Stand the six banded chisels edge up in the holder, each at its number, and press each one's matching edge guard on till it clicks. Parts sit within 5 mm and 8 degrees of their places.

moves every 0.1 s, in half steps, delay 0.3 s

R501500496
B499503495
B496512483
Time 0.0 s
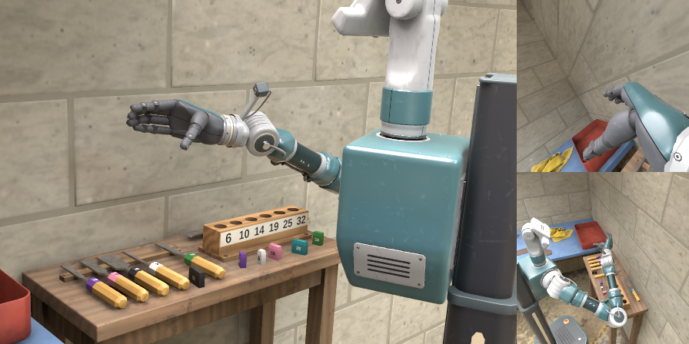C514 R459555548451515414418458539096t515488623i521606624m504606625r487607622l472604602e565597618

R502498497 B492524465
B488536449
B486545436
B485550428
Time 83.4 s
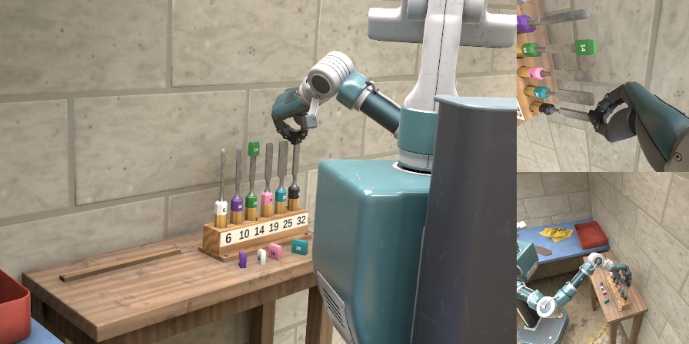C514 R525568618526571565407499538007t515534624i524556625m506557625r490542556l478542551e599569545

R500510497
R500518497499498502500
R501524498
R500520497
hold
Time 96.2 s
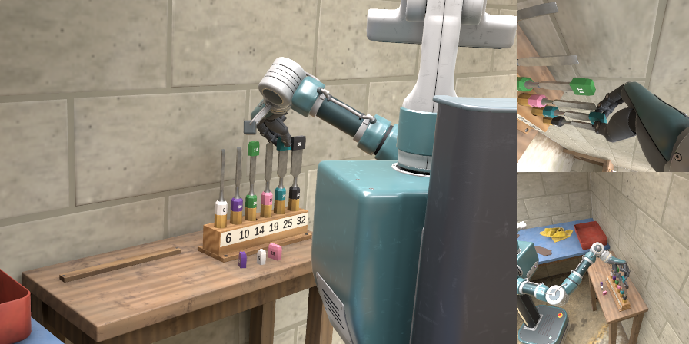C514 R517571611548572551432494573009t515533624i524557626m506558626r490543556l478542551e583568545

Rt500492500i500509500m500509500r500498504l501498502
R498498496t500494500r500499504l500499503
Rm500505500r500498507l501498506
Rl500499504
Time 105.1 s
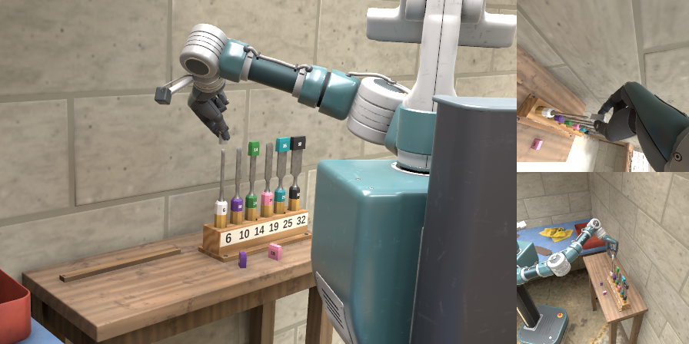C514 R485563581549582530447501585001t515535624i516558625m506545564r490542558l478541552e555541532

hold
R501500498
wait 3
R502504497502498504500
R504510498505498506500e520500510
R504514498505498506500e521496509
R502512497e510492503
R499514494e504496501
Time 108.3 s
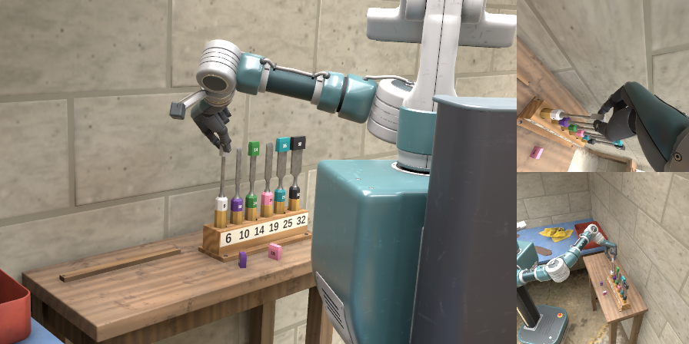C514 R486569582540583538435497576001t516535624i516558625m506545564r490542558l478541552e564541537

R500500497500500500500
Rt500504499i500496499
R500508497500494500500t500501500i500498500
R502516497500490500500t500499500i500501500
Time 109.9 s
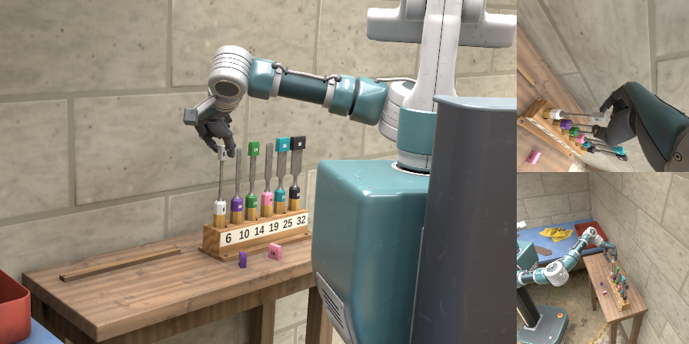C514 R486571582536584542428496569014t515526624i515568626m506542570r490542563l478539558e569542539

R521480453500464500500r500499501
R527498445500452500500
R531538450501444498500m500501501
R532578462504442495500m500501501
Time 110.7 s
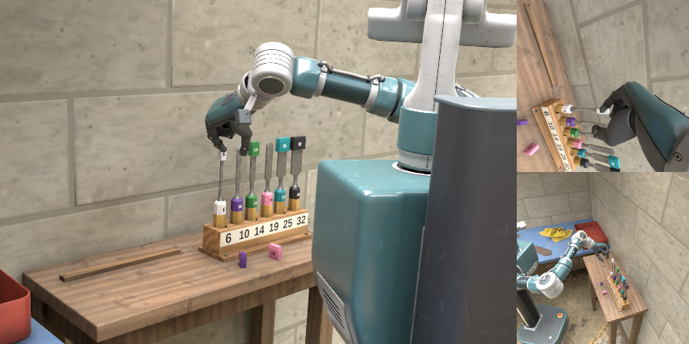C514 R492570571516582554406497533015t515526624i515568626m507543574r490541565l479539559e588545543

R522618482517454498500
R518604483516464499500
R511580489510476500500
R505562494504486501500
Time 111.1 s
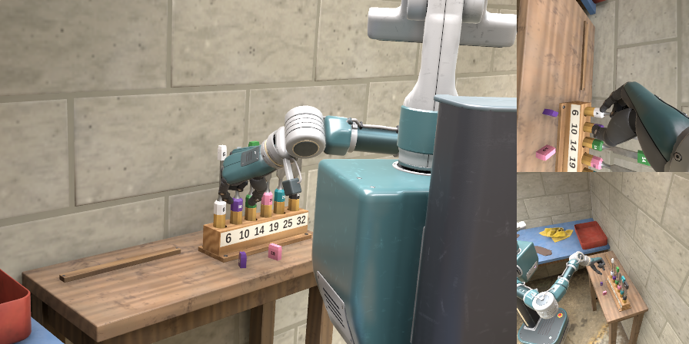C514 R497596568496576565400499495015t515526624i515568626m507543574r490541565l479539559e605561545

R500532497
R500512497
hold
hold
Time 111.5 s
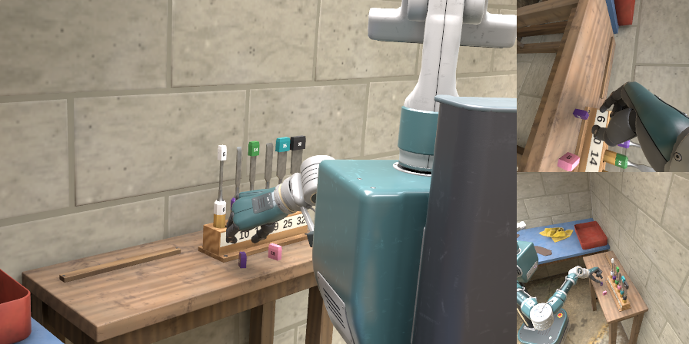C514 R500613566483571569403500476015t515526624i515568626m507543574r490541565l479539559e612572543

R497516500
R497530500503500500500t500503500i500496500
R497538500t500505500i500494500
R498530499i500494500
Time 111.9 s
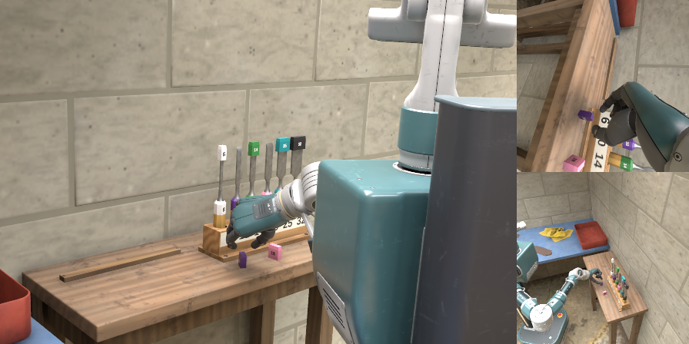C514 R500615566483571568403500476015t515526624i515568626m507543574r490541565l479539559e612573543

R500518497t500504500i501494500
Rt500504500i501494500
Rt500504500i501494500
Rt499504500i500494500
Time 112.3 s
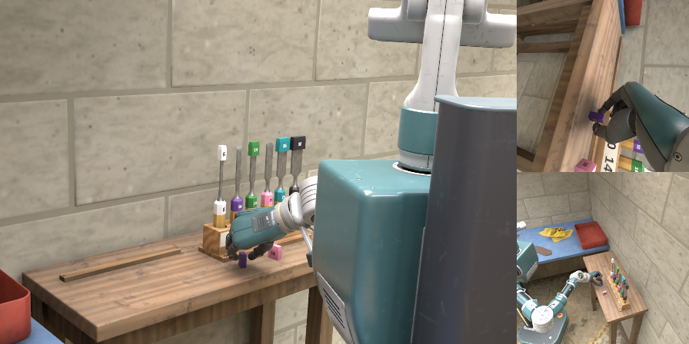C514 R499622566483570569403500476008t515530624i515562626m507544574r490541565l479539559e612578542

Rt500501500i500497499
Rt500505498i501494497m500500499r500500499l500500499
Rt501508498i501493497m500500497r500500497l500500497
Rt501509498i501492498l501500497
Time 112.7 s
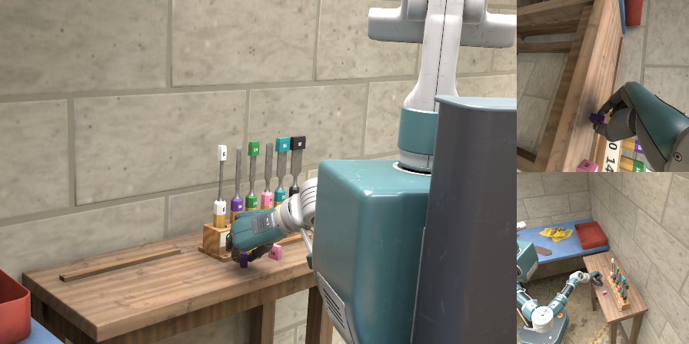C514 R499622566483570569403500476002t515533625i516557627m507544574r490541565l479539559e612579542

Rt501508498m500500497r500500497
Rm500500497r500500497l501501498
R497500498m500500497l500500498
R496500499m500500497r500500497l500500498
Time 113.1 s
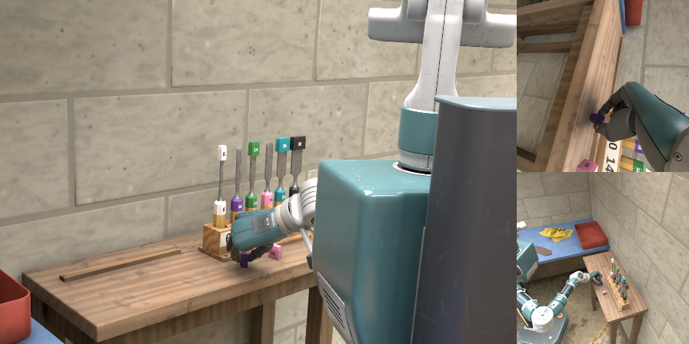C514 R499622566483570569403500476001t515534625i516557626m507544571r490541563l479539557e612578542

hold
Rm500500497r500501498l500501498
hold
hold
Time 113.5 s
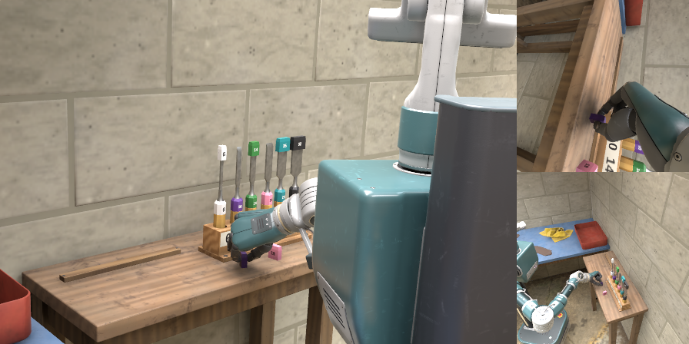C514 R499622566483570569403500476001t515534624i516556626m507544567r490540559l479540554e612579542

R500476497500502500500
R498450499502508501500e496472505
R498426503506520505500e485472506
R497420508511536509500e477486507
R497408513513550513500e460486509
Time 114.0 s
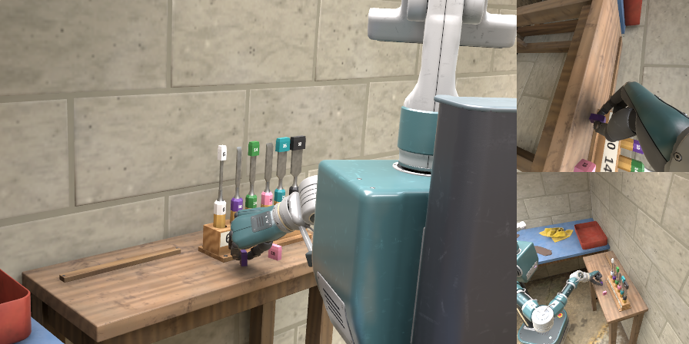C514 R499619566483570569403500477001t515534624i516556626m507544565r490541558l478540553e612578542

R498396519513558513500
R500384523510562510500
R502380527504566505500
R501376534499566502500
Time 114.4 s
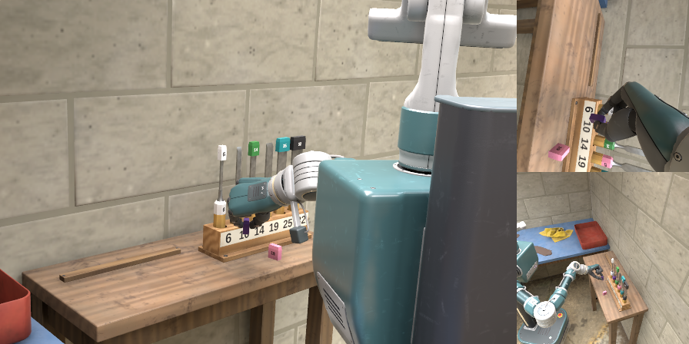C514 R500602569498565576400494503001t515534624i516556626m507544565r490541558l478540553e607574544

R499380540493564499500e411418494
R490398543491558498500
R478420544490550497500
R468446544490540497500
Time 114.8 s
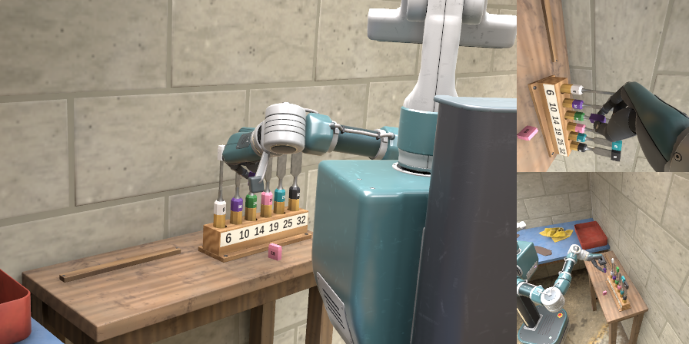C514 R501579575529564571411490545001t515534624i516556626m507544565r490541558l478540553e591563545

R464462543488534499500e416456471
R465474539491528498500e425454467
R470482532493524499500e431452464
R480498520496516499500e457476474
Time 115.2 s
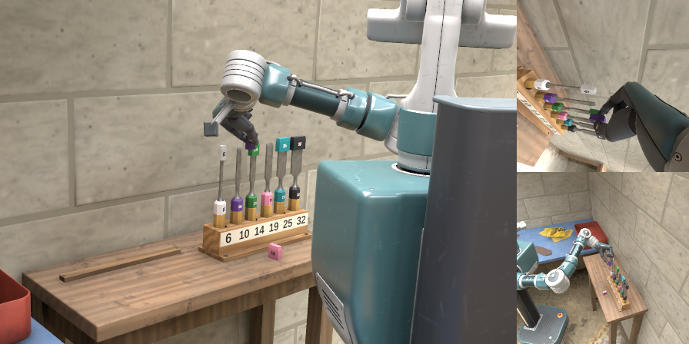C514 R498564583550569552430496572001t515534624i516556626m507544565r490541558l478540553e573551542

R491508508e481488488
R499512502
hold
R501500498502500501500
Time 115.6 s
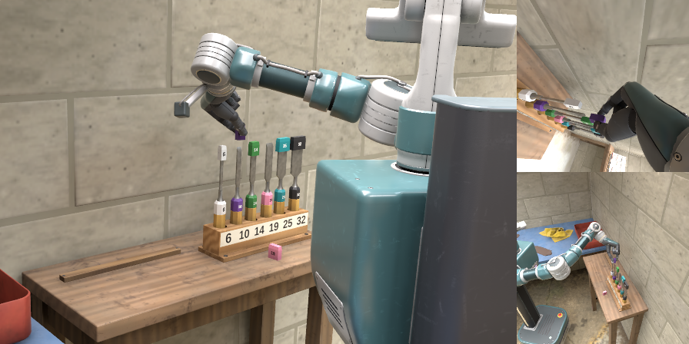C514 R493562588558571540442501582001t515534624i516556626m507544565r490541558l478540553e560542535

hold
R500500497
R498504499502498501500
R500508500504496505500
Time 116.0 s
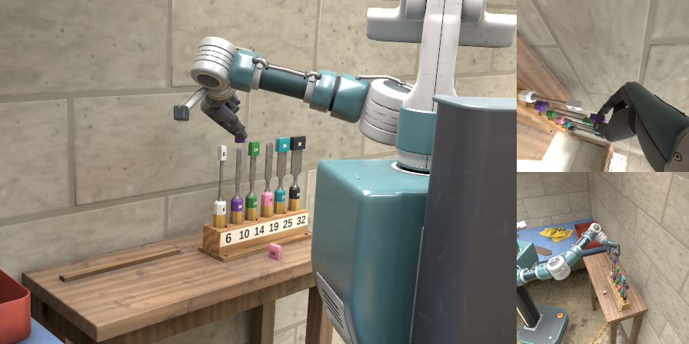C514 R493563589558571541442500582001t515534624i516556626m507544565r490541558l478540553e560542535

R502512501505496506500e515496507
R503514500e510492503
R500514497e503494500
R498514496
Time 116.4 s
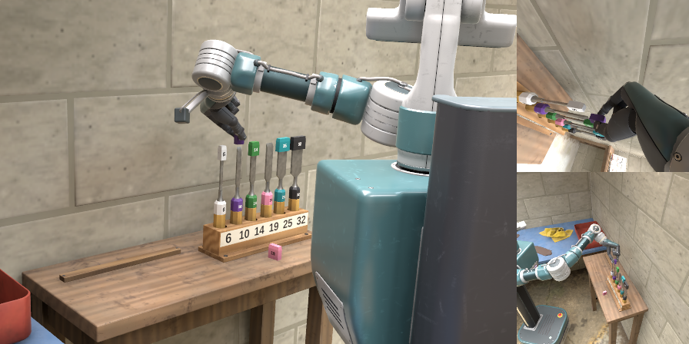C514 R493564589555571543441498581001t515534624i516556626m507544565r490541558l478540553e561542536

R500512497
hold
hold
hold
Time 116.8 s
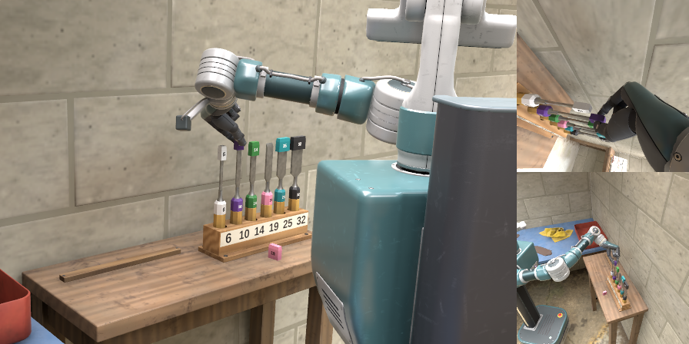C514 R493567589555571544441496580001t515534624i516556626m507544565r490541558l478540553e563541536

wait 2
R500508497498498499500
R501518496497496500500
R501524496497496500500
R501522498
R501514498
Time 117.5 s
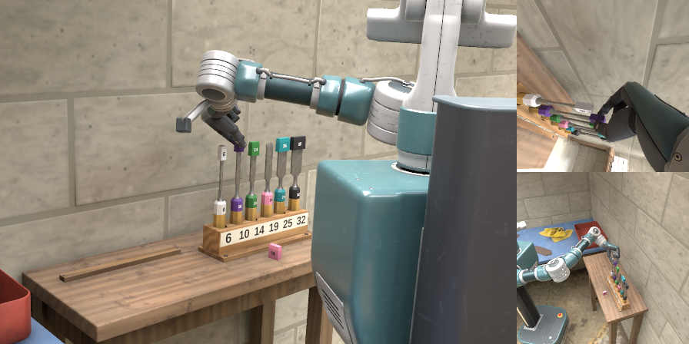C514 R493568589555571544440497580001t515534624i516556626m507544565r490541558l478540553e563542536

R500508497500498500500
R501492496500486500500
R502480497500476500500
R504480495500480500500
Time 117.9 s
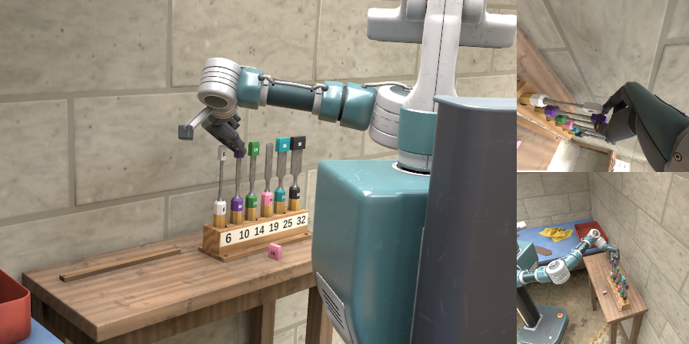C514 R493572589553572544439497579001t514534624i516556626m507544565r490541558l478540553e564544537

hold
hold
R498498499
hold
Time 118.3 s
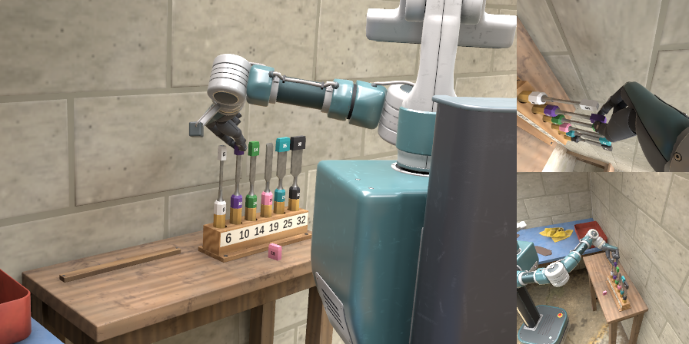C514 R493569589548572550430497572001t515534624i516556626m507544565r490541558l478540553e569543539

hold
R500508497t501504499i501496499
R500518497500498500500t501500500i500499500
R500516497t500499500i500501500
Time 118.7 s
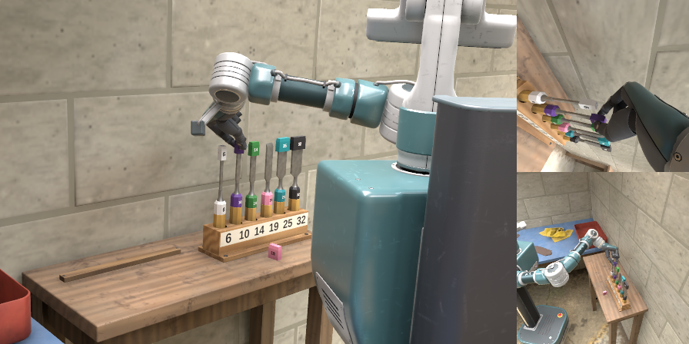C514 R493569589548572550430497571001t515534624i516556626m507544565r490541558l478540553e569543539

Rt500498500i500501500
Rt500498500i500502500
Rt500497500i500503500
R500500497t500492500i499510499m500500502r500500502l500500502
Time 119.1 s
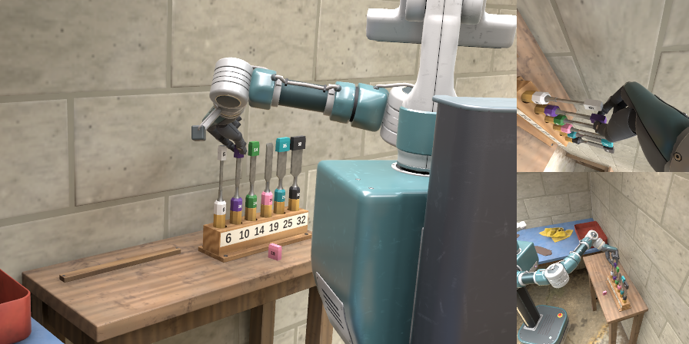C514 R493571589547572550429497571003t515533625i516557626m507544565r490541558l478540553e570545539

Ri499510499r500498503l500500503
Rt500497500m500500507r500499506l500499503
R500496497i500502500l500500502
R500480497m499500505l500500502
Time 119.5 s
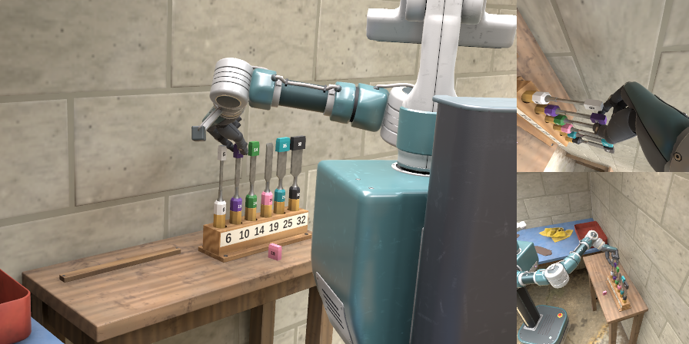C514 R493571589547572550429497571009t515528625i516562626m507544565r490541558l478540553e570545539

R501462498500498500500r500500502
R508452493500482500500m500500502r500500502l500500502
R517452491500464497500e561480509
R530456488498448496500m500500501l501500501
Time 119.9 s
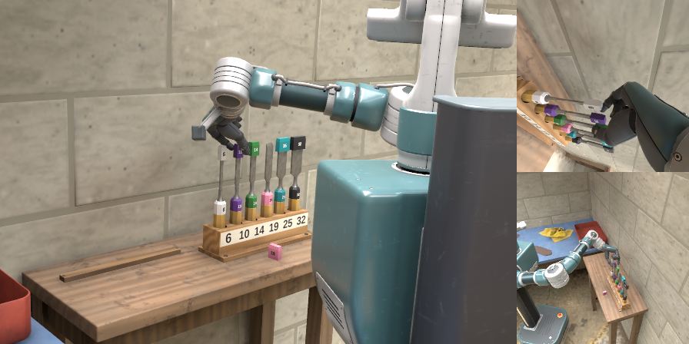C514 R493570589547572550429497571016t515525625i515569626m507544572r490540564l478540556e570544539

R534462486497438498500
R537484485498434499500l501499501
R537504485498432499500
R538530484498432499500
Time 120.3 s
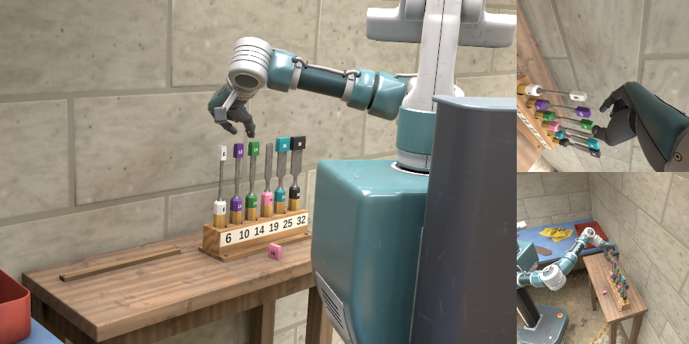C514 R496561588537572559416499554016t515525625i515568626m506543574r490540566l478540558e579540541

R538548484500432500500
R541572483502432501500
R541588483500432500500e593580488
R539608485500436500500e579582486
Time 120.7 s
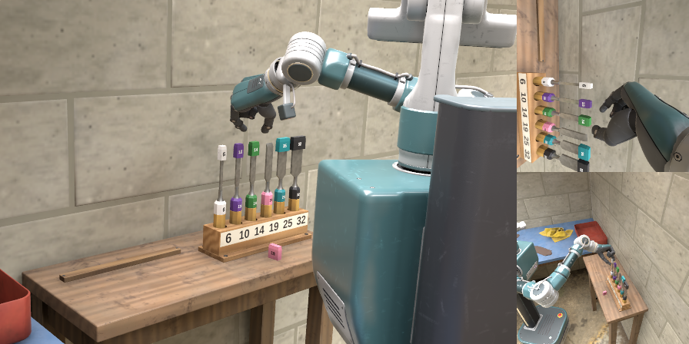C514 R502561586508572569401500511016t515525625i515568626m506543574r490540566l479539559e600547543

R535620487500438500500e559590483
R533630487500442500500
R530632490500446500500
R526620492502454501500
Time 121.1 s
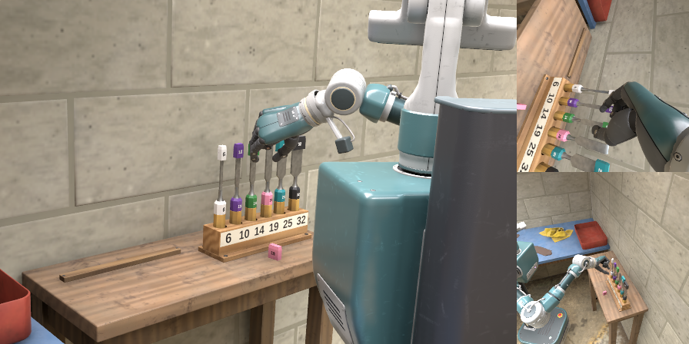C514 R509577583476571566406500465016t515525625i515568626m506543574r490540566l479539559e618562541

R521600493502462501500
R513578493500474500500
R505558494500486500500e498528493
R501532496
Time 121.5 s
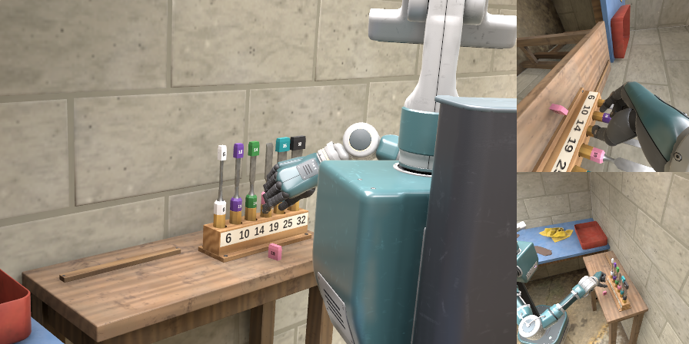C514 R515602581453571553425500434016t515525625i515568626m506543574r490540566l479539559e625581538

hold
R500500497501500498500
hold
hold
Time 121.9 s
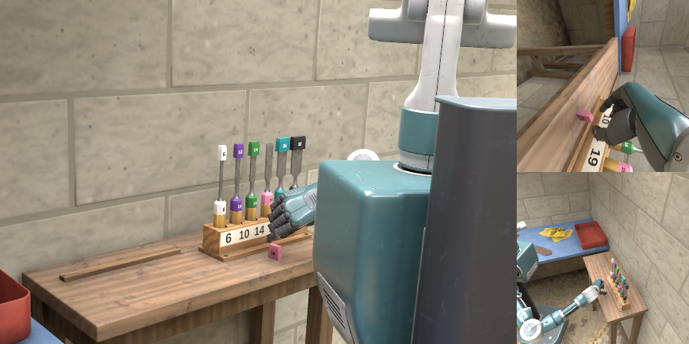C514 R516615580447570547434499425016t515525625i515568626m506543574r490540566l479539559e625588536

R497514500
R496528502t500504500i500497500
R497536500501500498500t500506500i500495500
R497528498i500495500
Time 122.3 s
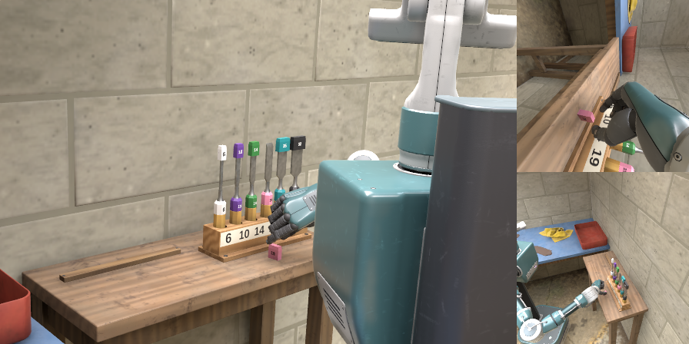C514 R517615580447571547434500425016t515525625i515568626m506543574r490540566l479539559e625587536

R500516497t500505500i500494500
Rt500505500i500494500
Rt500505500i500494500
Rt500505500i501494500
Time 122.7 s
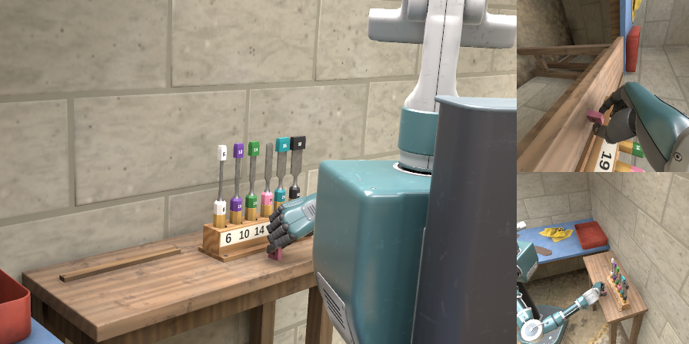C514 R516621580447571547434501425008t515530625i516564626m506543574r490540566l479539559e625590535

Rt500502499i501497499
Rt500506497i501493497m500500498r500500498l500500499
Rt501508497i501492497m500500497r500500497l500500497
Rm500500497r500500497
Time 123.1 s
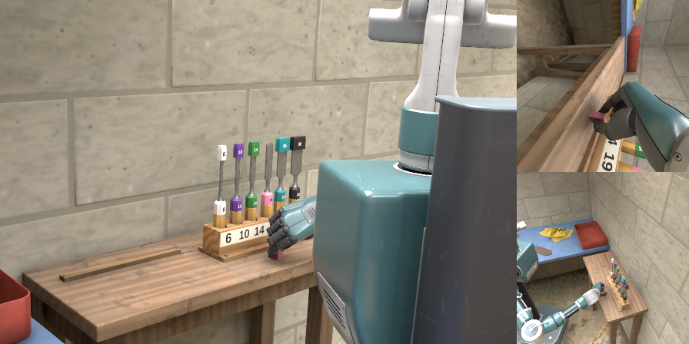C514 R516622580447571547434501425002t515534625i516559626m506543574r490540566l479539559e625591535

Rm500500497r500500497l501500497
R497486498m500500497r500500497
R497464498502502501500m500500497r500500497l501501498
R496444502505514504500
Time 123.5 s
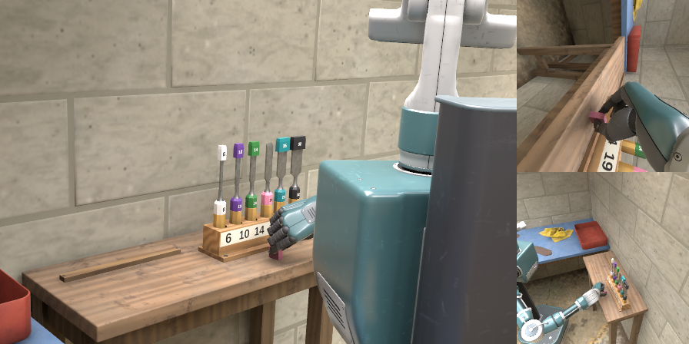C514 R516622580447571547434501425001t515535624i516557626m506544572r490540563l479539557e625591535

R495434504509532507500m500500497r500501498l500501498
R491432505513544510500e527454501
R489432504514548511500e520450503
R489432507513550510500m500501498r499501498l500501499e509462505
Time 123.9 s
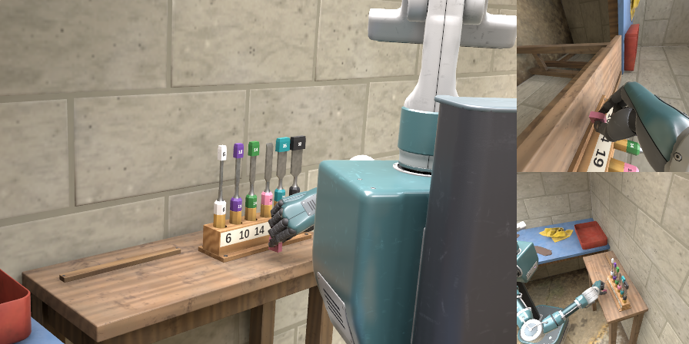C514 R516616581448570550431501427001t515535624i516557626m506544568r490540560l479540554e625588535

R491428508510552510500
R492416514507556511500
R495402519503562512500
R497390523500568513500
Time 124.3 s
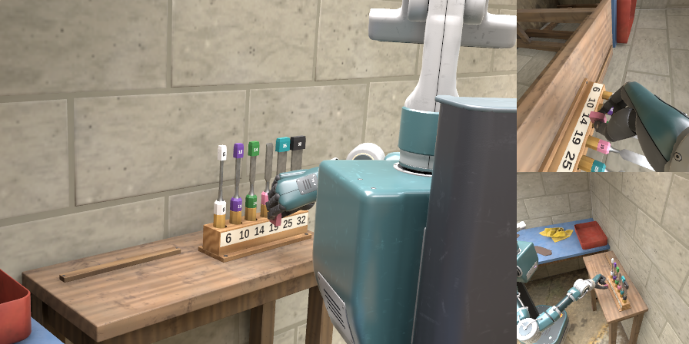C514 R515603583464561570412501453001t515535624i516557626m506544566r490541559l479541553e629580536

R496388528494570511500
R490396533489568507500
R484412541488568503500
R476432544484566501500
